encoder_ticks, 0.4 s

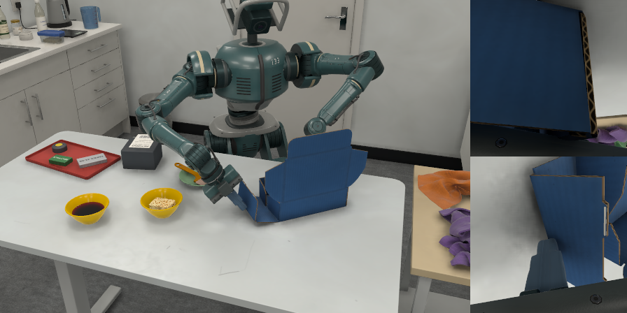R joints 76 43 -79 67 -68 67 -165, 590 -204 37, 13 58 -80, -7 81 58, 0. L joints 105 20 -127 98 -122 60 -83, 569 110 25, 60 13 -79, -10 99 8, 15. Torso joints 322. Base. Camera 1720 -516 811, -86 22 -46, 26 97 -2
2912,2537,1144,2814,1270,2809,167,0,3246,2272,607,3158,664,2730,1109,15,322,0,0,2048

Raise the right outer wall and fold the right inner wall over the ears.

3017,2493,1075,2876,1140,2864,320,35,3222,2261,589,3151,613,2728,1147,13,321,0,0,2048
